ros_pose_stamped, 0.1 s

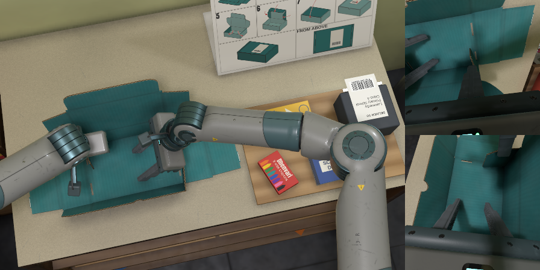R 642 56 19, 0 51 -86, 100 -1 0, 61. L 688 172 79, 28 0 -96, 1 100 0, 0. Base. Camera 255 -6 1324, 31 -7 -95, -22 -97 0
right_pose: {position: {x: 0.6422, y: 0.0556, z: 0.0191}, orientation: {x: -0.684, y: -0.680, z: -0.187, w: 0.185}}
right_gripper: {position: 0.0611}
left_pose: {position: {x: 0.6879, y: 0.1717, z: 0.0788}, orientation: {x: 0.004, y: 0.990, z: 0.000, w: 0.142}}
left_gripper: {position: 0.0000}
base: {forward: 0.0000, left: 0.0000, turn_left: 0.000}

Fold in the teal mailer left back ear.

right_pose: {position: {x: 0.6419, y: 0.0559, z: 0.0086}, orientation: {x: -0.687, y: -0.680, z: -0.183, w: 0.183}}
right_gripper: {position: 0.0614}
left_pose: {position: {x: 0.6912, y: 0.1730, z: 0.0690}, orientation: {x: 0.006, y: 0.990, z: 0.000, w: 0.140}}
base: {forward: 0.0002, left: 0.0000, turn_left: 0.000}
